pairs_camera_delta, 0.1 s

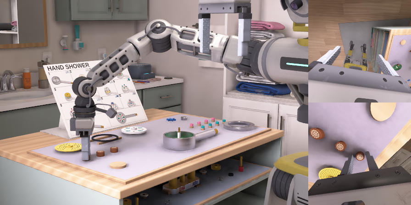R -209 160 1461, 0 98 18, 5 17 -98, 36. L 144 -113 995, 0 98 18, -54 -15 83, 110. Base. Camera 442, 0 -98 -18

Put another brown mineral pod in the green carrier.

R: position x=+0 y=+0 z=+0 | L: position x=+0 y=+0 z=+0 | base forward=+0 left=+0 turn_left=+0.0
